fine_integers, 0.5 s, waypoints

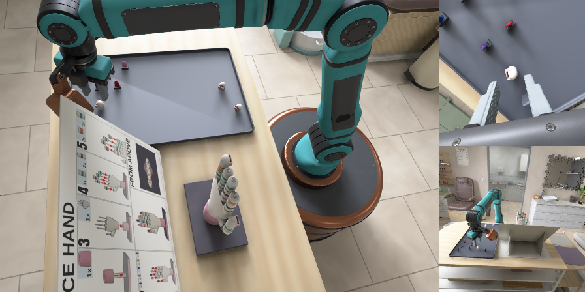R 829 -126 70, 0 0 -100, -88 48 0, 37. Camera 723 382 692, -23 -42 -88, -96 26 12
82898,-12571,6951,-15981,27040,-3,3672

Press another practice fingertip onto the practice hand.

82947,-12563,2955,-15952,27084,-67,3672
